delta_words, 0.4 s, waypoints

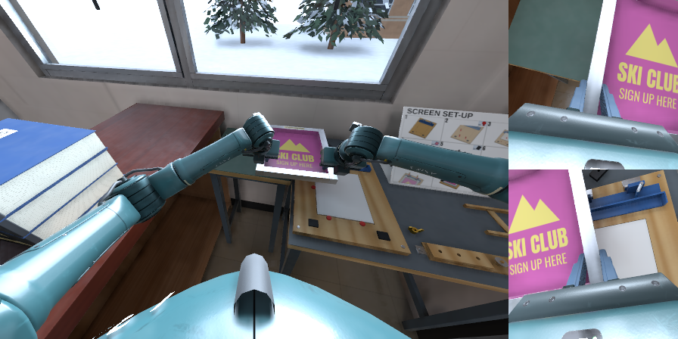R 258 390 430, 8 83 55, 99 1 -17, 25. L 28 387 477, 8 83 55, 99 1 -16, 25. Base. Head 0 43. Camera 507, 0 68 73, 100 0 0

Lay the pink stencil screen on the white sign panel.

R right 110 down 16 near 111 cw 2 close 25 L right 110 down 15 near 110 cw 2 tipright 1 close 24 B500500500
